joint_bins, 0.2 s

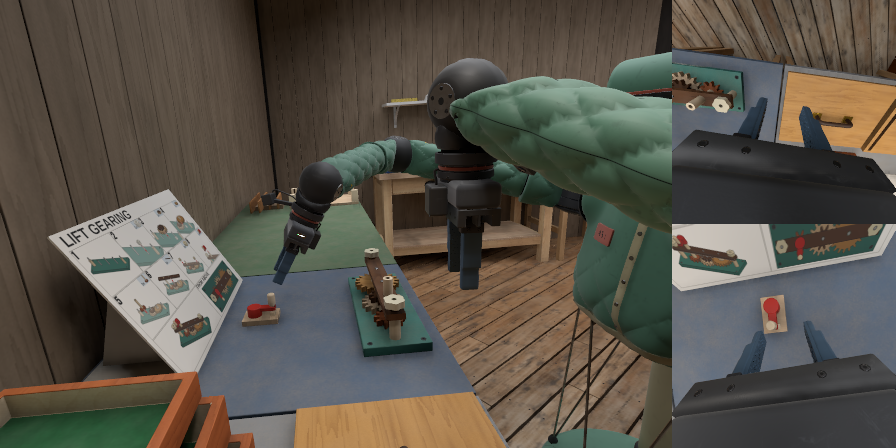R joints 105 22 -98 91 -103 74 64, 903 49 96, 49 5 -87, 13 -99 2, 54. L joints 102 64 -75 120 -73 109 -123, 611 331 193, 1 0 -100, 4 100 0, 46. Torso joints 475. Base. Camera 760 764 380, 2 -97 -25, -100 0 -7

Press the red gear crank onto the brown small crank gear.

125 120 126 116 110 119 138 125 132 135 129 129 131 132 144 107 129 128 128 128
